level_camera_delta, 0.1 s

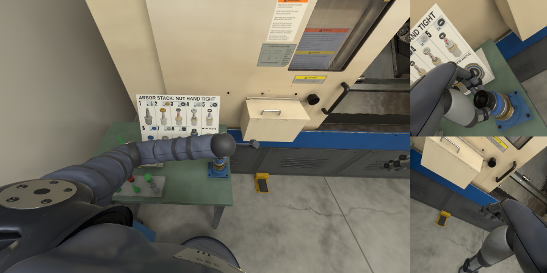R 472 354 135, 0 100 0, 21 0 98, 96, tips 15 -12 123, 21 106 124, 4 106 125, -13 107 122, -28 104 102. L 65 535 360, 1 100 0, 2 0 -100, 29, tips 15 -24 125, 24 -67 126, 6 -68 126, -10 -40 66, -21 -40 59. Base. Head 22 50. Camera 699, 0 77 64, 100 0 0

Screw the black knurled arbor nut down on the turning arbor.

R500500500t500500500r500500500l500500500 L499500500500526500484t500492498i500505498m500504498r500499499l500500499
